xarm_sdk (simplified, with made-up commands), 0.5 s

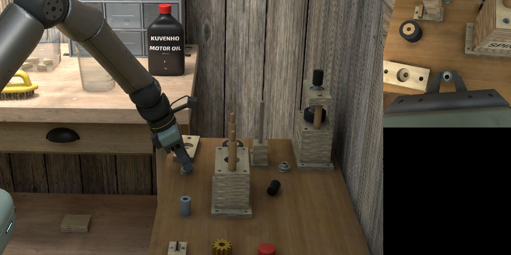R 514 386 27, 44 7 -90, 16 -99 0, 30. Camera 578 -954 748, -4 91 -42, 100 4 -1
arm.set_servo_cartesian([513.5, 386.2, 26.8, -180.0, -26.3, 9.1])
arm.set_gripper_position(233)

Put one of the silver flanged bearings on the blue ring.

arm.set_servo_cartesian([513.2, 385.9, 24.8, -180.0, -26.3, 9.1])
arm.set_gripper_position(55)
